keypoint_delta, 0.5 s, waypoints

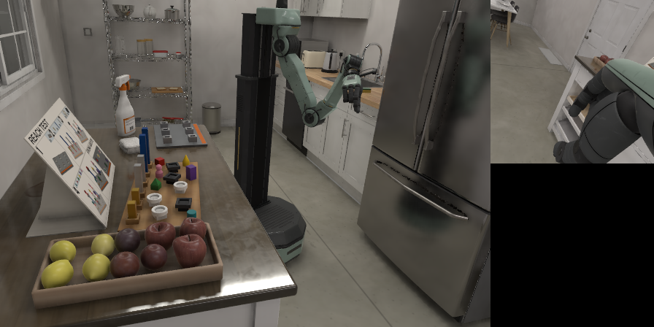R 508 364 1545, 11 92 -38, -44 -29 -85, 26, tips 19 24 148, 20 86 150, 7 52 89, -13 48 79. Base. Camera 1462, 2 39 92, 100 -4 0

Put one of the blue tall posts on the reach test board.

R344474436509493476489488480t500498500i499504500m500500501r500500501 B500500500
